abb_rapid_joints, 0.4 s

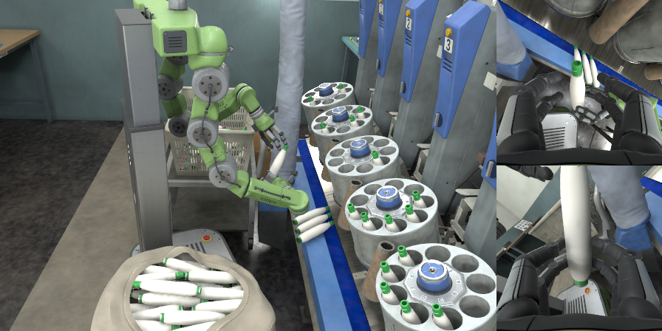R joints 20 -10 20 61 123 -132 64, 378 -56 663, 0 99 -17, 79 -10 -60, 32, tips 19 -25 146, 18 24 146, -18 24 146, -18 -23 146. L joints -32 -23 28 121 142 111 -87, 424 -5 795, 52 -28 -81, 4 -94 35, 52, tips 18 34 147, 18 -34 147, -18 -34 146, -18 34 147. Torso joints 578. Base. Camera -262 -1367 1566, 33 80 -50, 93 -36 3
T_ROB_R: MoveAbsJ [19.6,-9.6,20.1,60.5,122.6,-132.5,63.6], vmax, fine, tool0;
T_ROB_R: g_MoveTo 32.3;
T_ROB_R: Set_thumb [18.7,-24.8,146.0];
T_ROB_R: Set_index [18.4,23.5,145.7];
T_ROB_R: Set_middle [-18.4,24.2,145.7];
T_ROB_R: Set_ring [-18.4,-23.1,145.7];
T_ROB_L: MoveAbsJ [-32.0,-23.1,28.4,121.4,141.9,110.6,-86.7], vmax, fine, tool0;
T_ROB_L: g_MoveTo 51.9;
T_ROB_L: Set_thumb [18.4,34.0,146.6];
T_ROB_L: Set_index [18.4,-33.9,146.6];
T_ROB_L: Set_middle [-18.4,-34.2,146.3];
T_ROB_L: Set_ring [-18.4,33.8,146.7];
Set_torso [577.8];
Set_base [0.0,0.0,0.0];

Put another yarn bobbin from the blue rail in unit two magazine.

T_ROB_R: MoveAbsJ [19.6,-9.6,20.1,60.6,122.7,-132.5,63.6], vmax, fine, tool0;
T_ROB_R: g_MoveTo 17.3;
T_ROB_R: Set_thumb [18.6,-8.2,139.8];
T_ROB_R: Set_index [18.4,1.9,137.4];
T_ROB_R: Set_middle [-18.4,2.3,137.9];
T_ROB_R: Set_ring [-18.4,-0.3,136.7];
T_ROB_L: MoveAbsJ [-31.5,-20.2,22.9,117.1,146.4,99.8,-80.0], vmax, fine, tool0;
T_ROB_L: g_MoveTo 15.5;
T_ROB_L: Set_thumb [18.4,13.5,146.7];
T_ROB_L: Set_index [18.4,-14.1,146.6];
T_ROB_L: Set_middle [-18.4,-14.6,146.4];
T_ROB_L: Set_ring [-18.4,14.0,146.7];
